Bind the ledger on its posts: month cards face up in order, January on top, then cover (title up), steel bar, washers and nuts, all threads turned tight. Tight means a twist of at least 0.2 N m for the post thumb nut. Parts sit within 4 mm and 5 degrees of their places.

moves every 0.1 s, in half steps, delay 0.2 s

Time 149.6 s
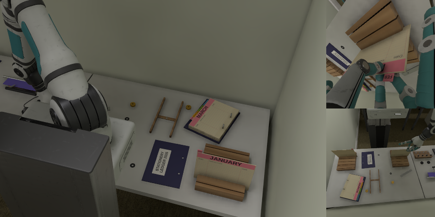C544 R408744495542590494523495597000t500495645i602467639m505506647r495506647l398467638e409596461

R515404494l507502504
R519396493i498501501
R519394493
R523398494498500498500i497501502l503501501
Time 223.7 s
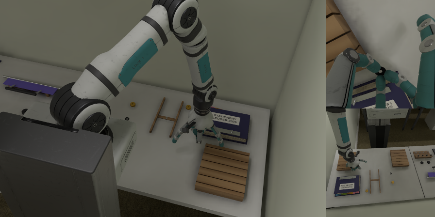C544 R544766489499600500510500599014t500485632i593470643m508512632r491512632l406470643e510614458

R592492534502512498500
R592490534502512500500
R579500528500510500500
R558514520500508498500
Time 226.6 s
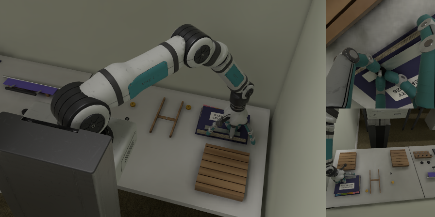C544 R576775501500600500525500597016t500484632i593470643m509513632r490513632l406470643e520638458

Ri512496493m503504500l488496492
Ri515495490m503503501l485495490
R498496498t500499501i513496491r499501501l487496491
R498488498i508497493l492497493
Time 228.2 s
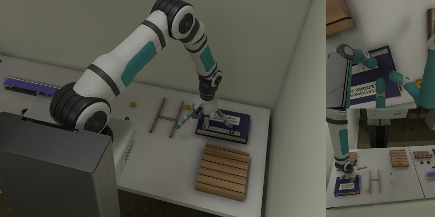C544 R540767509500600500489500599031t500477633i613464629m514519633r486519632l391465633e502618468

R402502521500472502500
R402500521500472502500
R402502521500470500500
R400502521500470500500
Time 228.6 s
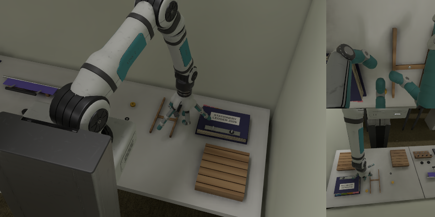C544 R519767515500600500467500594031t500477633i613464629m514519633r486519632l391465633e491615474

R402500521500472502500
R402502521500472502500
R402502521500470502500
R402502521500470500500
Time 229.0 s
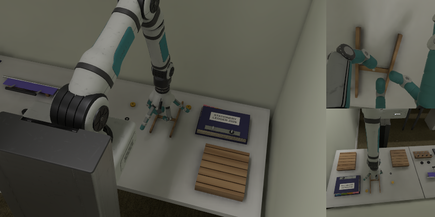C544 R497768520500600500446500584031t500477633i613464629m514519633r486519632l391465633e478613480

R402500523502472500500
R404502521500472502500
R410506520500472502500
R435522514500480502500
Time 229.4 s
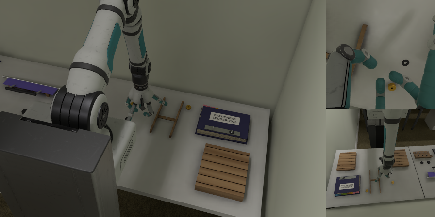C544 R475769525500600500429500570031t500477633i613464629m514519633r486519632l391465633e464613484

R464538505500490502500
R488536500500496502500
R500524500
R502510498502500500500
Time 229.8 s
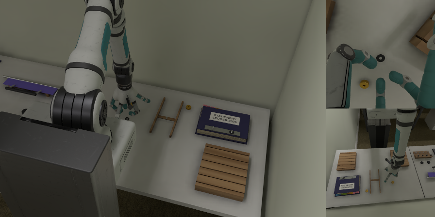C544 R462775528500600499420500560031t500477633i613464629m514519633r486519632l391465633e458619488

hold
hold
hold
hold
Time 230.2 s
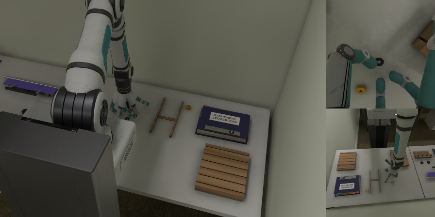C544 R462777528500600500420500560031t500477633i613464629m514519633r486519632l391465633e458621488

hold
R504498497
R506498497
hold
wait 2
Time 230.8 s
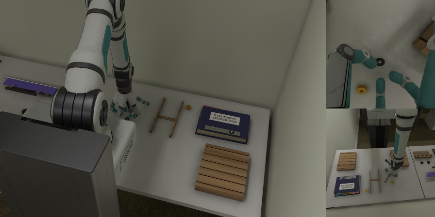C544 R463777528500600500420500560031t500477633i613464629m514519633r486519632l391465633e459621488

R502506498
R502516498
R504526497
R504530497
R501524496
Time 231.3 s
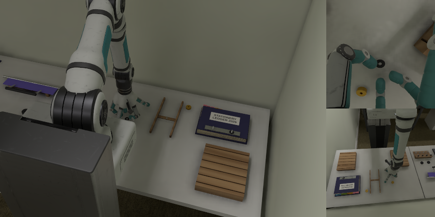C544 R463780528500600500420500560031t500477633i613464629m514519633r486519632l391465633e459624489

R502512498
Rl498499498
Rl497499497
Rt500501501m499499501r501499501l496498496
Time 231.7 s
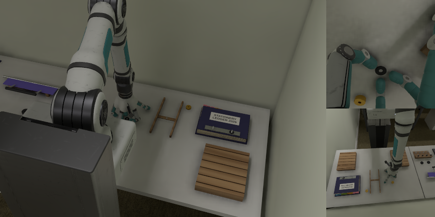C544 R463784528500600500420500560030t500477632i613464629m514518632r486519632l391465633e459627490

Rt500504501m497497501r503497501
hold
Rt500504500m497496500r503496500
Rt500504500m497496500r503496500
Rt500504500m497496500r503496500
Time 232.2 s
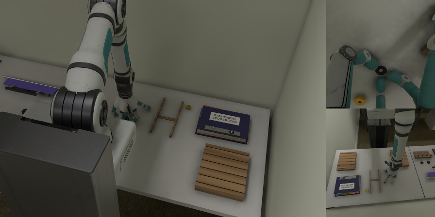C544 R463784528500600500420500560023t500481632i613464629m511516632r489516632l390464632e459627490

Rt500504501m498497501r502496501
Rt500504501m498497501r502496501
Rt500500499m500500499r500499499
Rt500502497i495501504m499498497r501498497l500501500
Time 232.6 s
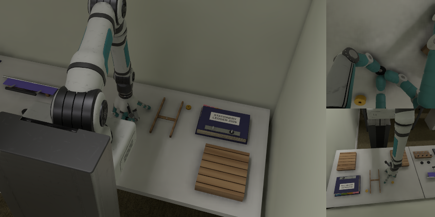C544 R463784528500600500420500560015t500485633i613464629m509512633r491512633l390464631e459626490

Ri494502505l503501503
Rt500502499i494502505m499498499r501499499l505502504
Ri494502505l506502505
R499494496
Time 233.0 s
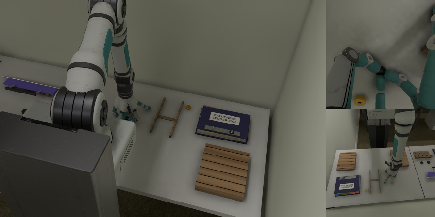C544 R463784528500600500420500560014t500485631i610464632m509512631r491512631l391465633e459627490

R499484496
R499468496i494502505m498499499r502499499l506502504
R505452495i494502504
R527444492500508500500i494502504l503501502
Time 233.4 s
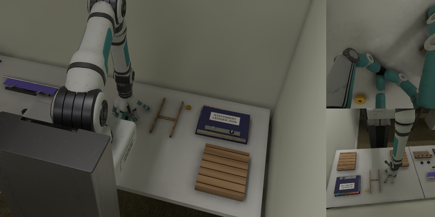C544 R463782528500600500420500560014t500485632i605466636m509511632r491512632l396466637e459624489

R551448488500518500500i494502504l506502503
R578466482500528500500i494502504l506502504
R597482475500536500500
R605490472498538500500l504501502
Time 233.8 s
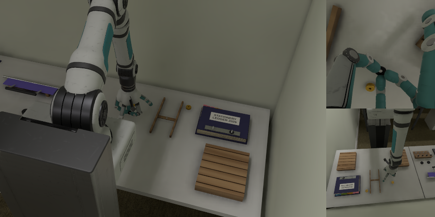C544 R471771526500600500426500567014t500485632i598468640m509512632r491512632l402468640e466615484

R607490474500538500500
R608488476500538500500
R606488476500538500500
R605490474500538500500
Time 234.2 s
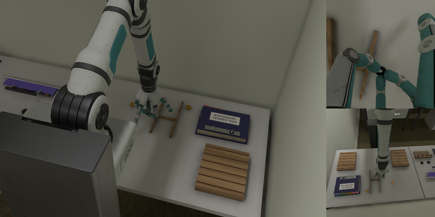C544 R494769520499600500449500586014t500485632i595469643m509512632r491512632l407470643e480614479

R605490474500536498500
R603490474500536498500
R604490476500538500500
R605490474500538500500
